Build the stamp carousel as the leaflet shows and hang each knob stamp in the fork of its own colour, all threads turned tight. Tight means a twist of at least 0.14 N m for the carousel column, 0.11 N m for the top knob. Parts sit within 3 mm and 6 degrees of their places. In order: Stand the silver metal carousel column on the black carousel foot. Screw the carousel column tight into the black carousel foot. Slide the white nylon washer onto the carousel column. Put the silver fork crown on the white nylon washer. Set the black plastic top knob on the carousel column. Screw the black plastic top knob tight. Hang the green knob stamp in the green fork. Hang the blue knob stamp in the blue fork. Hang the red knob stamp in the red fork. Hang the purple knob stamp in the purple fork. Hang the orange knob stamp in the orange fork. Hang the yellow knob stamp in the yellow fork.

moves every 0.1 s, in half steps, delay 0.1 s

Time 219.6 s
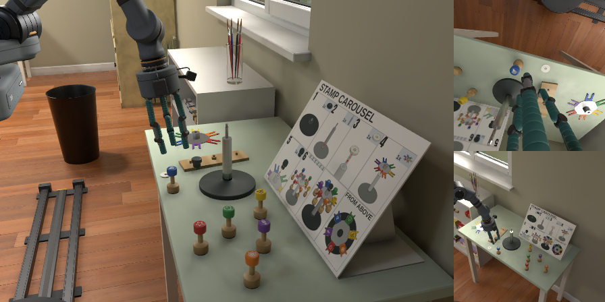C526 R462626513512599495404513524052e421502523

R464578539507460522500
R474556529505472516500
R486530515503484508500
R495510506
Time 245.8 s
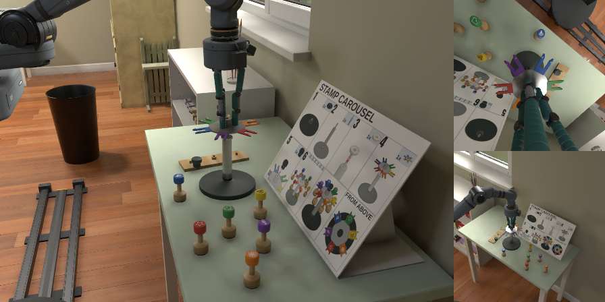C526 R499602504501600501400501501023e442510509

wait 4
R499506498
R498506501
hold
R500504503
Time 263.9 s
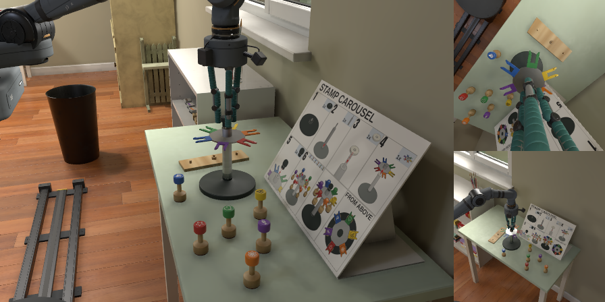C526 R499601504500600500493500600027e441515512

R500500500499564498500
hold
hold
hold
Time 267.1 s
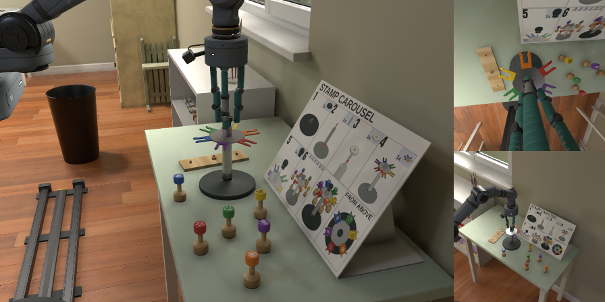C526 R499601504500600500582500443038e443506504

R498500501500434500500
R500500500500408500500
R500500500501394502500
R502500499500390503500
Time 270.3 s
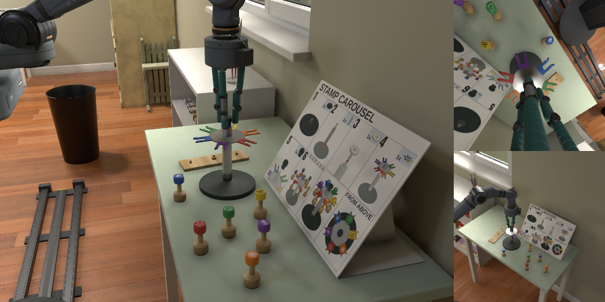C526 R499601504499600500400499492028e443511510

R500500500499612498500
R500500500499612498500
R500500500499612498500
R500500500499612498500
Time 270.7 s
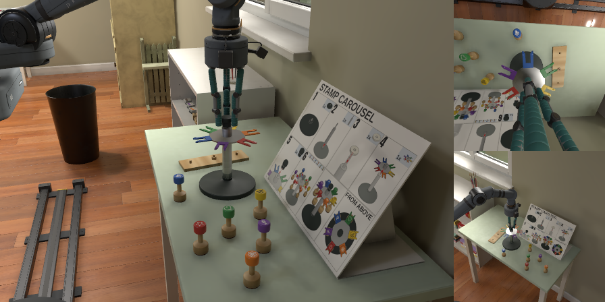C526 R499601504499600500427500569028e442513511

R500500500499612498500
R500500500499612498500e496520511
R500500500499612498500
R500500500499604498500
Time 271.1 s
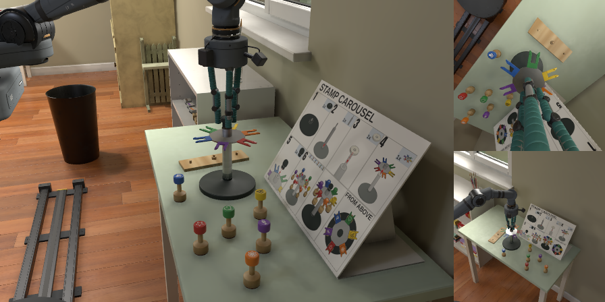C526 R499602504499600500502500600028e441517513

R500500500500564500500
R500500500500524500500
hold
hold
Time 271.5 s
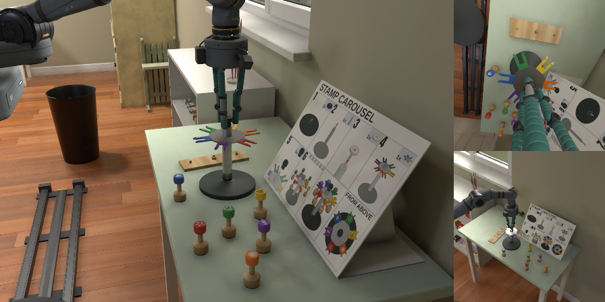C526 R499602504499600500531500595028e441518513

R500500500500492500510
R500500500500480500509
R500500500500446500500
R500500500500412500500
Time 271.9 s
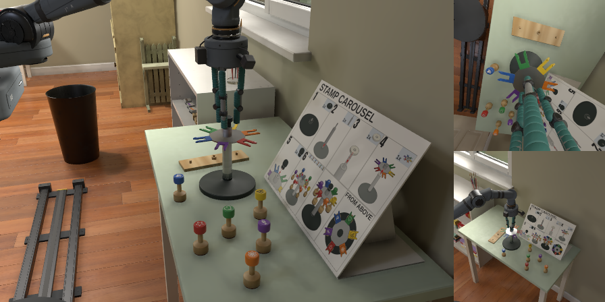C526 R499602504500600500520500598037e441517513

R502500499500394500500
R500500500500390500500
R500500500500390500500
R500500500500390500500
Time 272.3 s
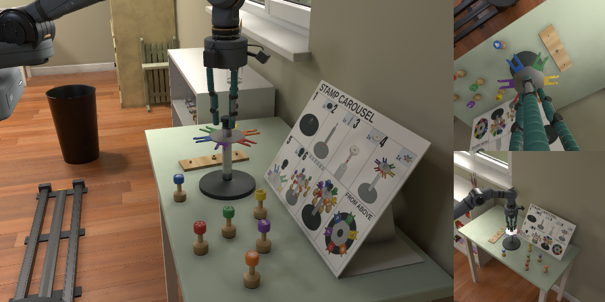C526 R499602504500600500445500584037e442514512

R500500500500390500500
R500500500501392502500
R500498500501392502500
R500500500500390500500
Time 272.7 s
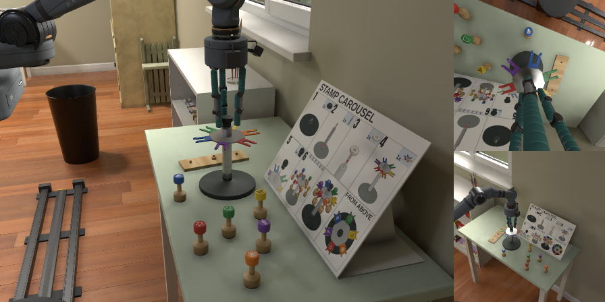C526 R499602504499600500402499518037e442511510

R500500500500390500500
R500500500500390500500
R502500499500390500500
R500500500500392500500
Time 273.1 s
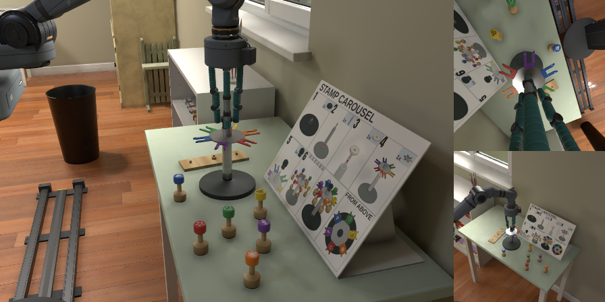C526 R499602504500600500420500440037e443509509

R500500500500392500500
R500500500501390502500
R500500500500390503500
R500500500498390501500
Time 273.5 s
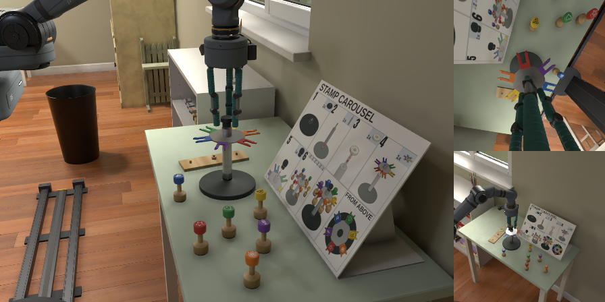C526 R499602504500600500500500400037e443507506

R500500500500390500500
R500500500501392502500
R500500500501392502500
R500500500500390500500
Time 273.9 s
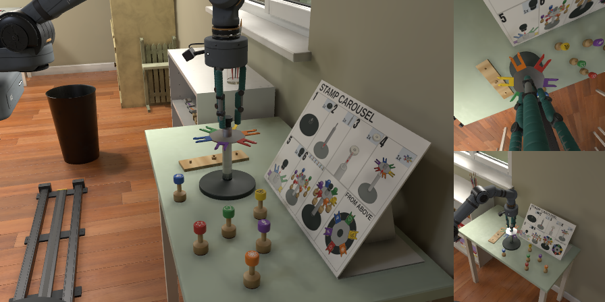C526 R499602504499600500565500424037e443507505

R500500500500390500500
R500500500500392500500
R500500500500390500500
R500500500501390502500
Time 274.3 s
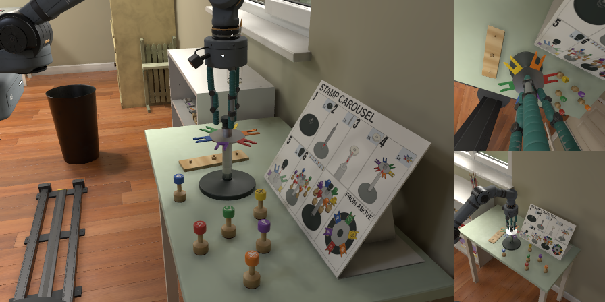C526 R499602504500600500600500506037e443506502

R500500500500390503500
R500500500500398500488
R500500500500430500500
R500500500500474500500
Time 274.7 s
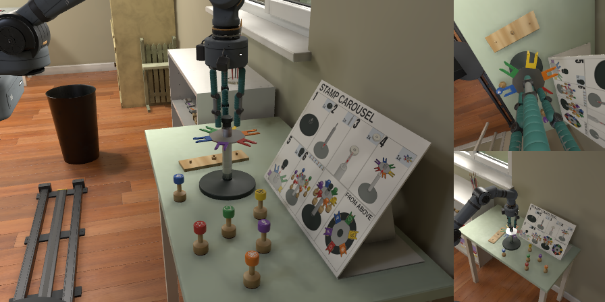C526 R499602504500600500575500566036e444506501

R501500502500534500500
R501500502500586500500
R501500502500608500500e499498516
R501500502499612498496
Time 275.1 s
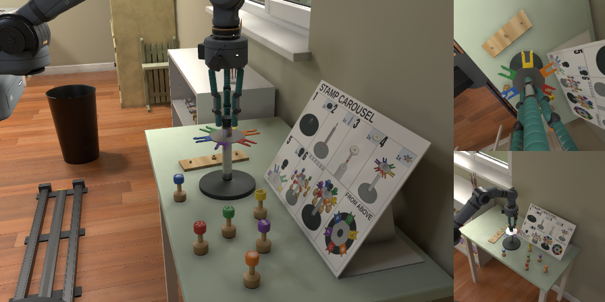C526 R499602504499600500596501527028e444506502

R501500502499612498500
R501500502502612499500
R501500502502612499500
R501500502500612500500
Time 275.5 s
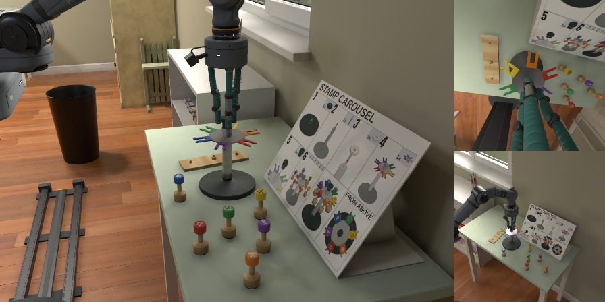C526 R499602504499600500590501455028e444506504

R501500502499610498500
R501500502500610497500
R501500502500612497500
R501500502500612500500
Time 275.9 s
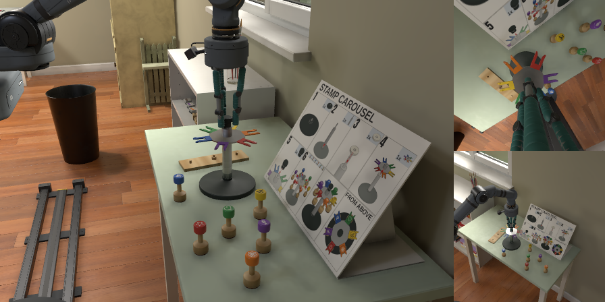C526 R499602504500600500528500404028e443507506

R501500502500612500500
R501500502499612498500
R501500502499612498500
R501500502499612498500
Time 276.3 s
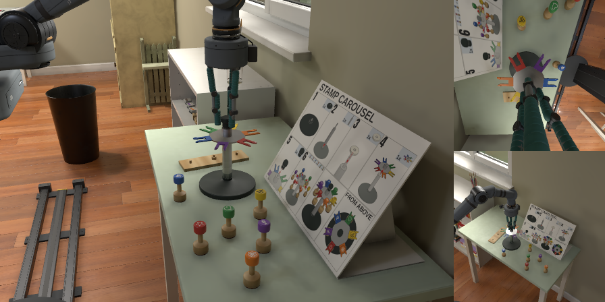C526 R499602504499600500447500415028e443508507

R501500502499612498500
R501500502499612498500
R500500500499610498500
R500500500499610498500
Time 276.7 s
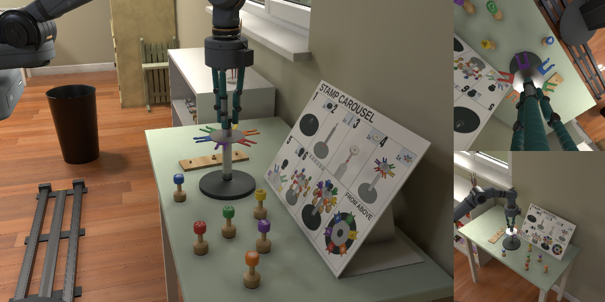C526 R499602504499600500402499482028e443510509

R500500500499612498500e497516512
R500500500499612498500
R500500500499612498500
R502500499500612500500
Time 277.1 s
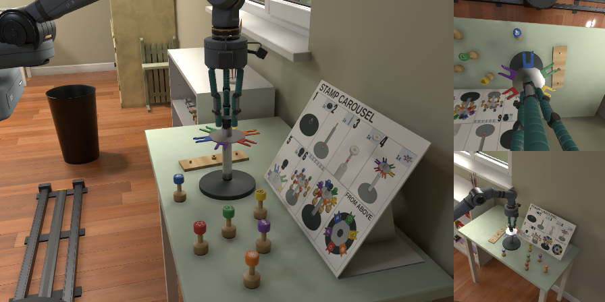C526 R499602504500600500427500568028e442513511

R500500500500612500500
R500500500499610498500
R500500500499610498500
R502500499500604500500
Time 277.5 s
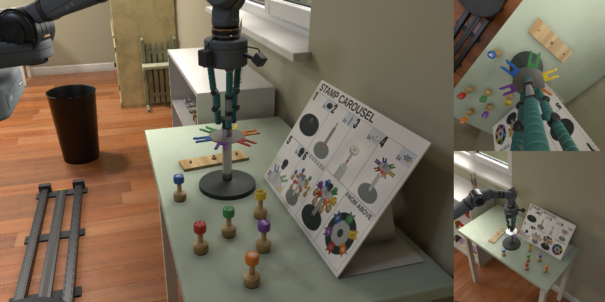C526 R499602504500600500501500600028e441516513

R500500500500566500500
R500500500499524498500
hold
R500500500500500500500
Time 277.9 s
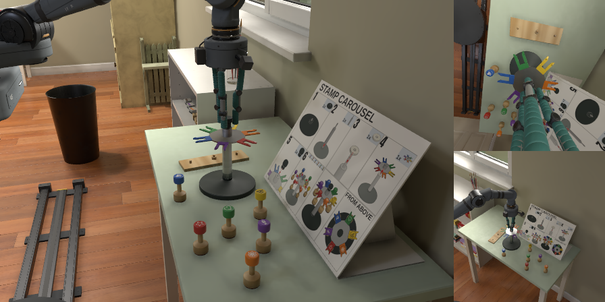C526 R499602504500600500530500596028e441517513

hold
hold
R500500500500494500510
R500500500500482500509
R500500500500446500500
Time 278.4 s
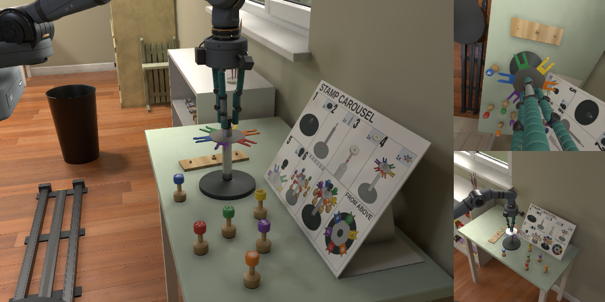C526 R499602504500600500524500597028e441517513

R500500500500410500500
R500500500500394500500
R500500500500392500500
R501500502500390500500
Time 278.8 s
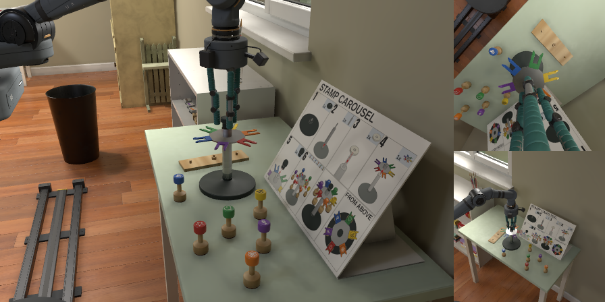C526 R499602504500600500453500589037e442514512

R503500500500390500500
R500500500500390500500
R499500498500390500500
R500498500500390500500
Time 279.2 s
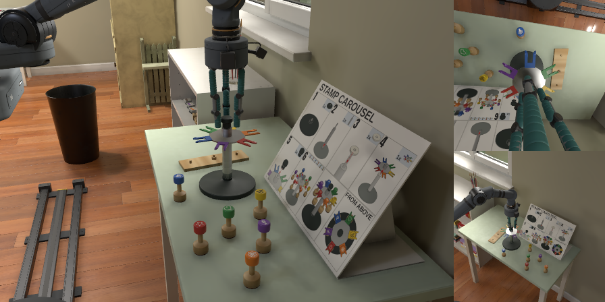C526 R499602504500600500403500526037e442511510

R500500500500392500500
R500500500500392500500
R500500500500390500500
R500500500500390503500
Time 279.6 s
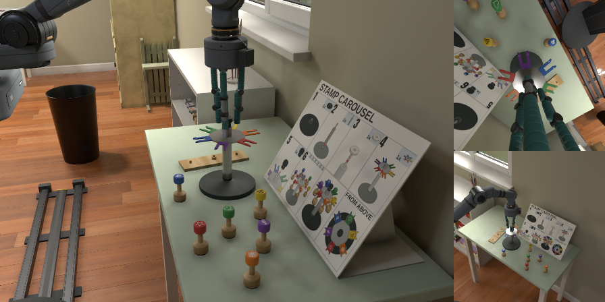C526 R499602504500600500410500457037e442509509

R500500500500390503500e502500496
R500500500500390500500
R500500500500392500500
R500500500500390500500
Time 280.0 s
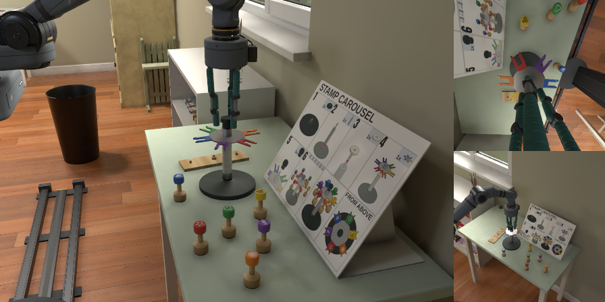C526 R499602504500600500480500402037e443508507

R502500499501390502500
R500500500501390502500
R500500500500390500500
R500500500500392500500
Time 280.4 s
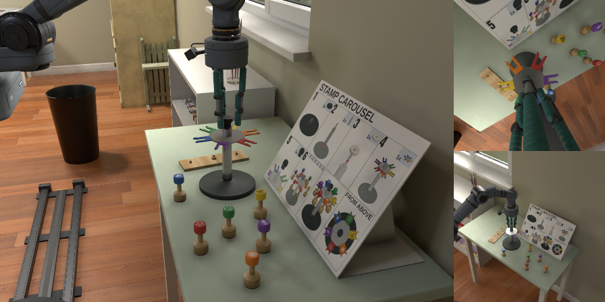C526 R499602504500600500549500413037e443507506

R500500500498392501500
R500500500498390501500
R500500500501394502500
R500500500501422502500
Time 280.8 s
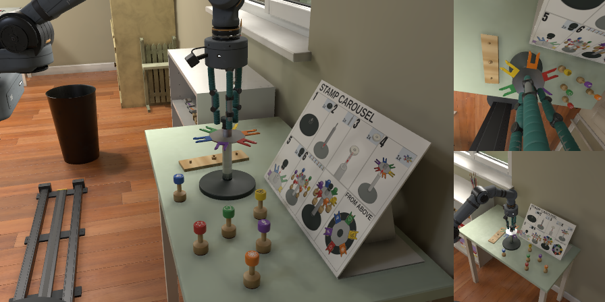C526 R499602504500600500599500485037e444506503

R500500500500448500500
R500500500500462500500
R500500500500464500500
R500500500500464500500
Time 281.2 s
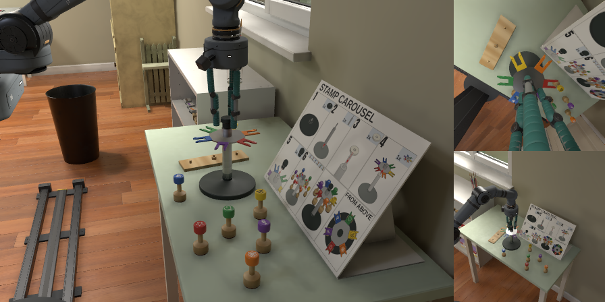C526 R499602504500600500598500519037e444506502

R500500500500460500500
R500500500500434500500
R500500500500414500488
R500500500500434500500
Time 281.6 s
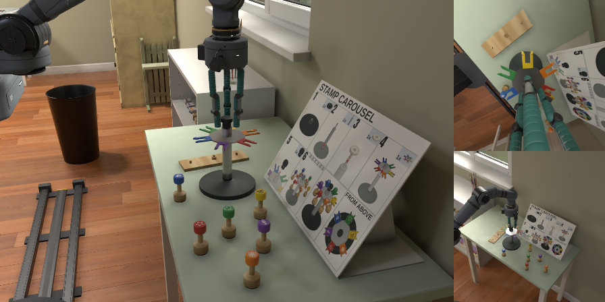C526 R499602504500600500584500555037e444506502

R500500500500474500500
R501500502500534500500
R501500502500586500500
R501500502500608500496
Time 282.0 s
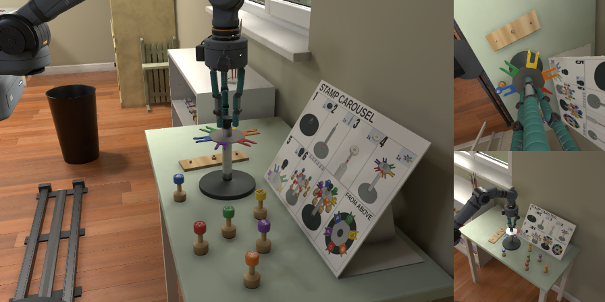C526 R499602504500600500583500555029e444506501

R501500502500612500500
R501500502502612499500
R501500502502612499500
R501500502500612500500
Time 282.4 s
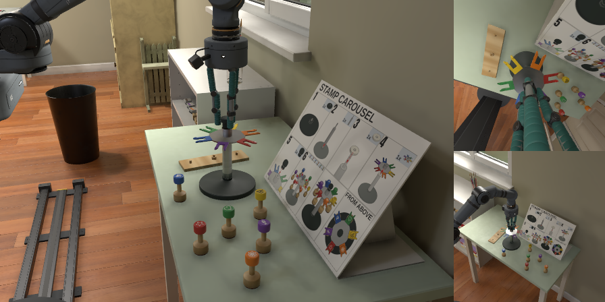C526 R499602504500600500597500476028e444506503

R501500502500612500500
R501500502499612498500
R501500502499612498500
R501500502499612498500e496504515
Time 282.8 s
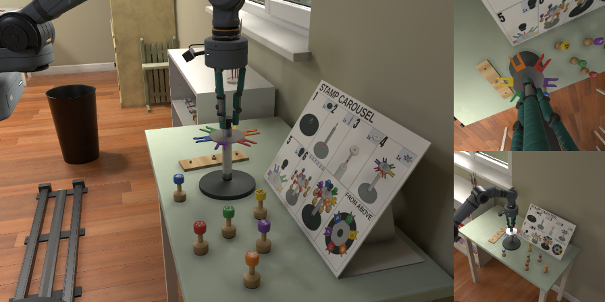C526 R499602504499600500547500412028e444507505

R503500500500612497500
R501500502500610497500
R501500502500610500500
R503500500500612500500
